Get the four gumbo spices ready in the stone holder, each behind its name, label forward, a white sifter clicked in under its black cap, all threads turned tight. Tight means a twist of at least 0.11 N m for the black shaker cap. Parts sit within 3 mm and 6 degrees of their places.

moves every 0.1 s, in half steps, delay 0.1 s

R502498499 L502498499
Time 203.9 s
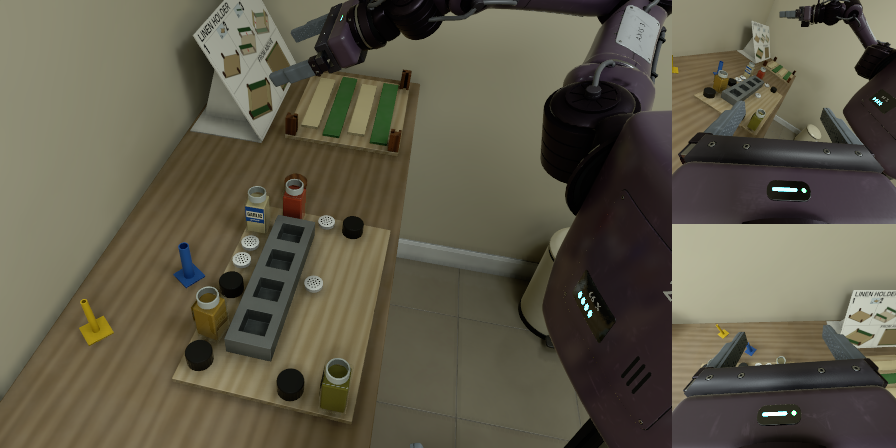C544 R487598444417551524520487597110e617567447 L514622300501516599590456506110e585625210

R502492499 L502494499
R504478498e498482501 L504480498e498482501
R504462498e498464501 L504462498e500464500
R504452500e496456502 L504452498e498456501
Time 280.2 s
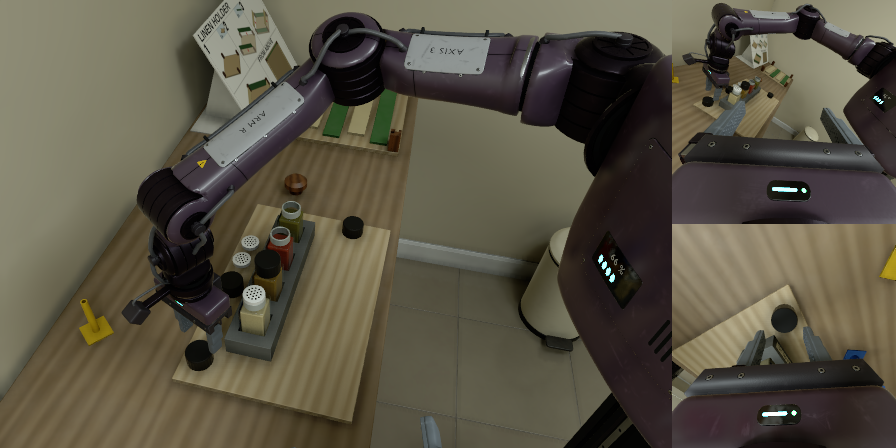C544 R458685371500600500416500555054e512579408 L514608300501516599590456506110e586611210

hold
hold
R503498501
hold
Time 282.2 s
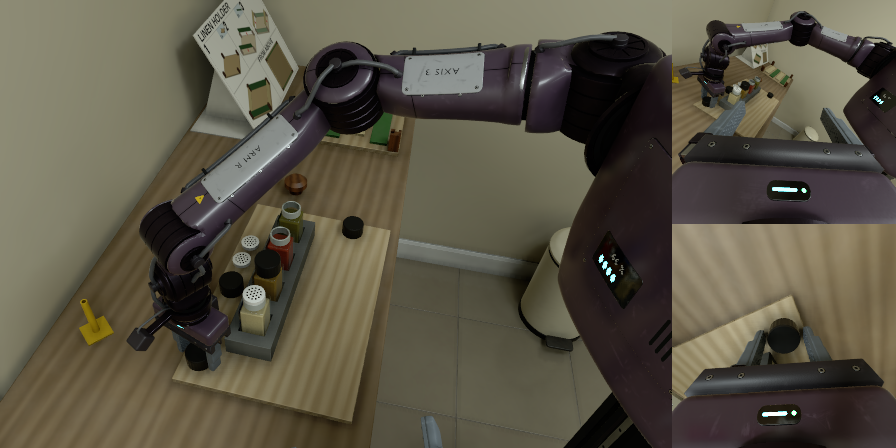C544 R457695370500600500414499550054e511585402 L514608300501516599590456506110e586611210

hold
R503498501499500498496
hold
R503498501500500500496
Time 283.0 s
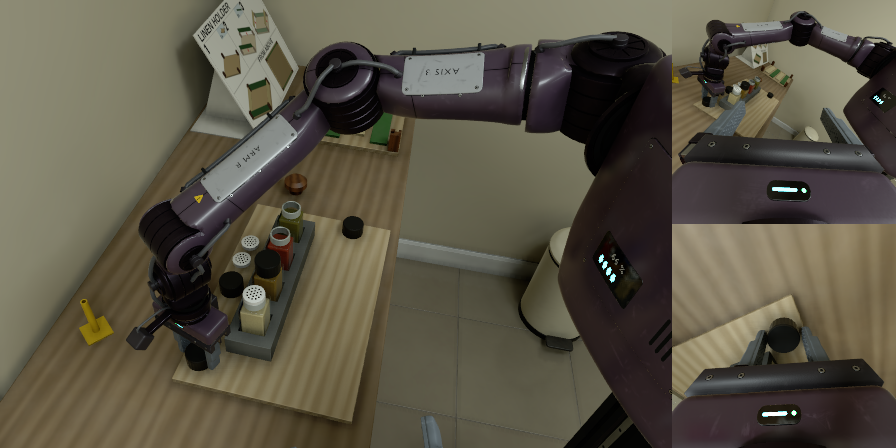C544 R457695370500600500414500550050e511585402 L514608300501516599590456506110e586611210

R503498501500500500496
hold
hold
R503498501500500500496
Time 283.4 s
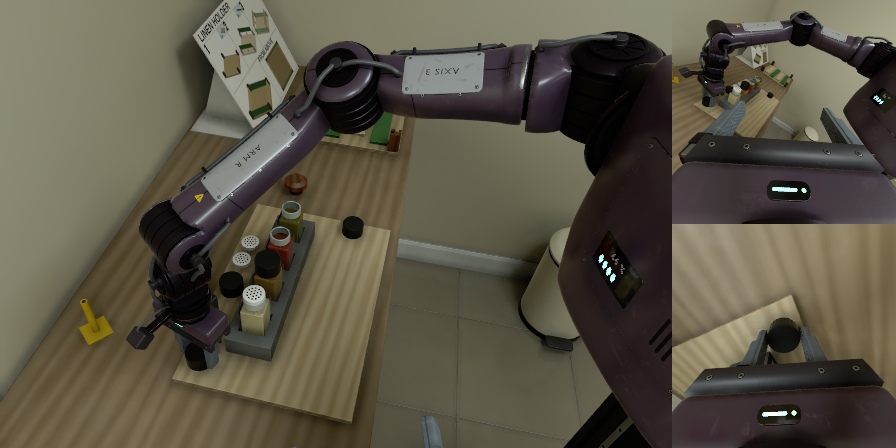C544 R457695370500600500414500550046e511585402 L514608300501516599590456506110e586611210

hold
R503498501500500500496
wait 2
R503500501501500502496
hold
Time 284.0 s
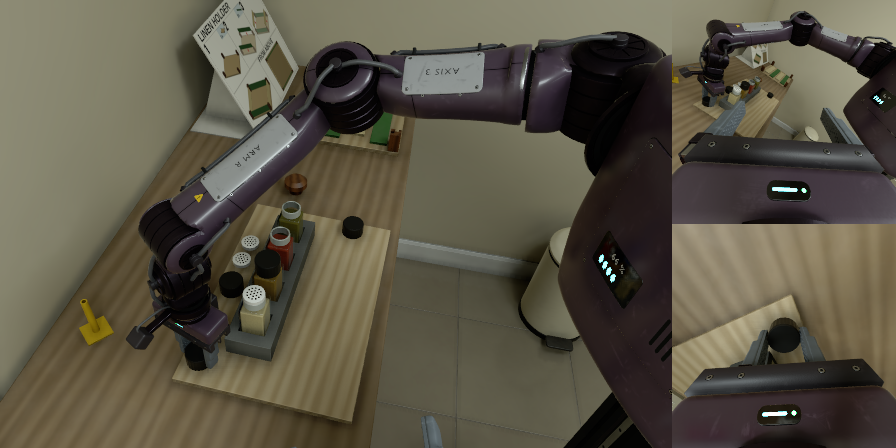C544 R457695370500600500414500550044e511585402 L514608300501516599590456506110e586611210

R503500501500500500496
R503494501500496500505
R505464502500482500500
R507430506500468500500e495450519
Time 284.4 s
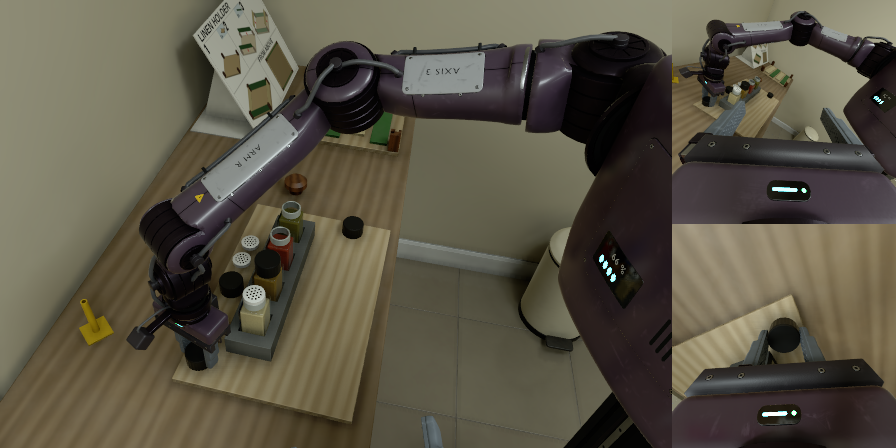C544 R457695370500600500413500549043e511585402 L514608300501516599590456506110e586611210

R511408506500450500500e500432526
R521400508500438500500
R532402512499434498500
R546412519499432498500
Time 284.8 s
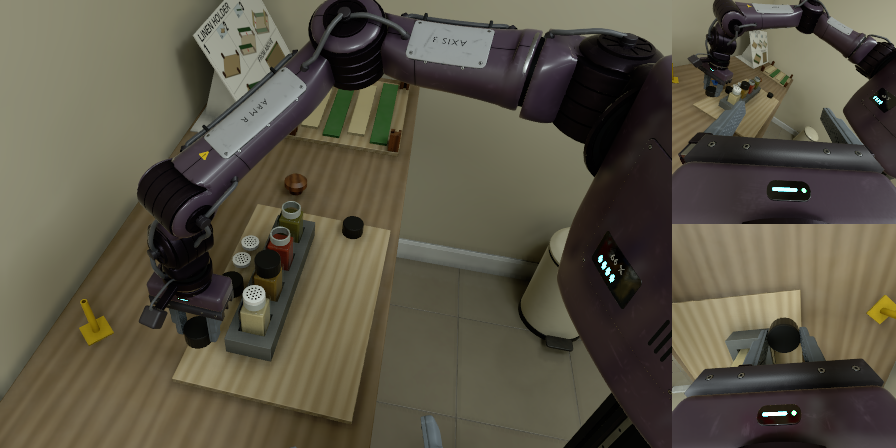C544 R459677371499600500401499516043e512571410 L514608300501516599590456506110e586611210

R562434532499432498500
R575458546502436499500
R569482544502450499500
R555500537499466498500
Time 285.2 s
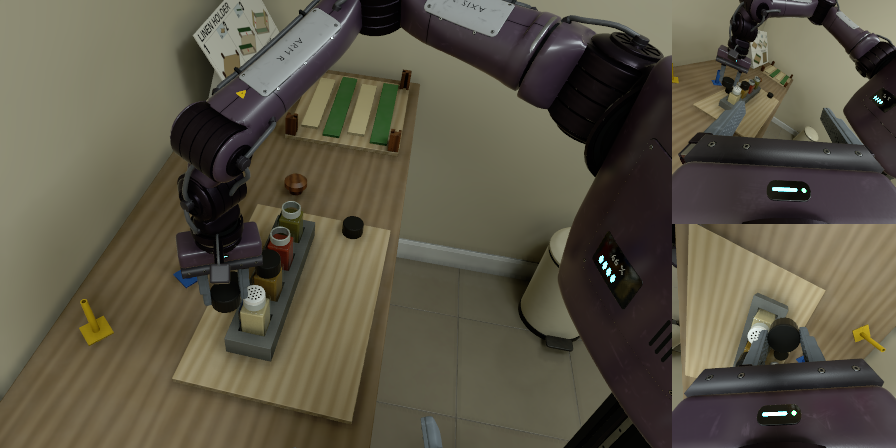C544 R472662377499600500406499465043e520560424 L514608299501516599590456506110e586611210

R531506521499482498500
R512504508
hold
hold
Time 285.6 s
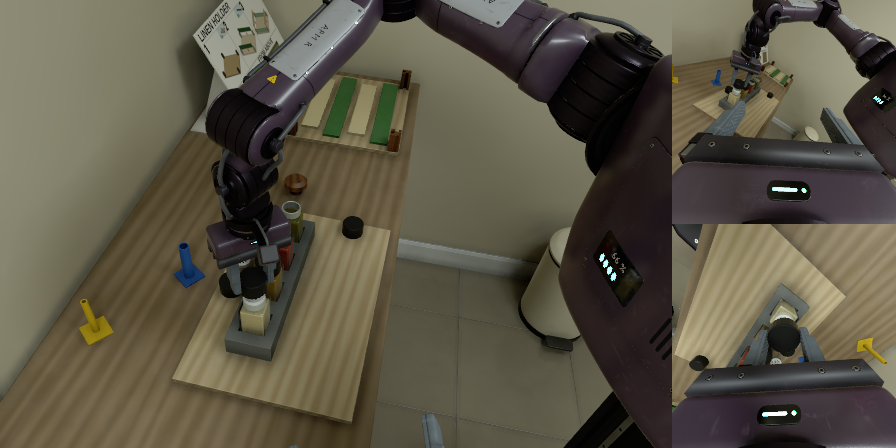C544 R479662383500600500413500451043e525559431 L514608300501516599590456506110e586611210

hold
hold
R503510501500492500500
R503522501500484500500
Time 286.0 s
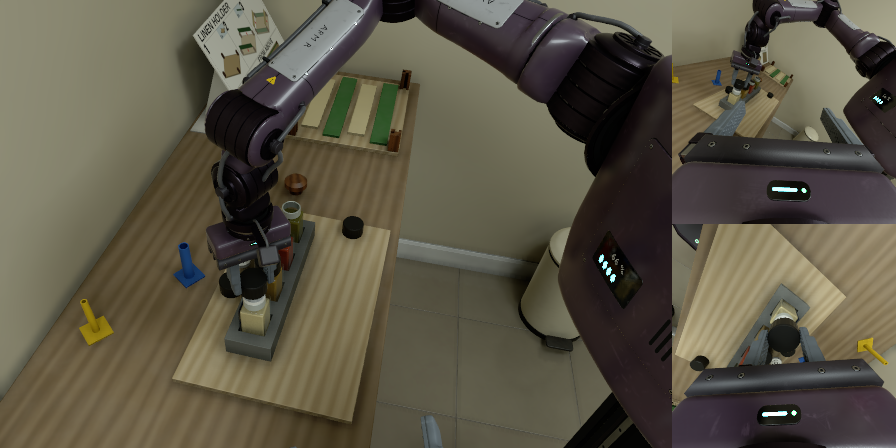C544 R479662383500600500413500451043e525559431 L514608300501516599590456506110e586611210

R503526501500480500500
R503524501500482500500
R502520499501490502500
R502516499501504502500
